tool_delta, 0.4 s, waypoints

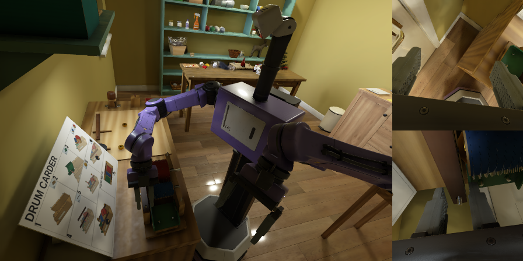R -99 597 381, 15 88 -45, 95 0 32, 31. L 147 403 236, -37 87 -33, -67 0 74, 94. Base. Camera 698, 7 58 81, 99 -13 0

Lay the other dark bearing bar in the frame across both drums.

R502500475500501500500 L500500500 B500500500
